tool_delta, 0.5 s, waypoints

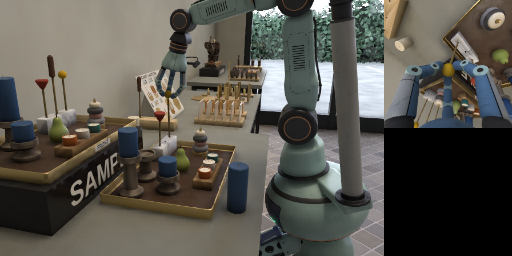R -83 205 1103, -23 97 11, 2 12 -99, 22, tips 0 -19 146, 17 10 146, -17 9 146. Base. Camera 428, 0 29 96, 100 -1 0

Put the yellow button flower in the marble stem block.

R504504509502498500485t500508496i490494495m510495495
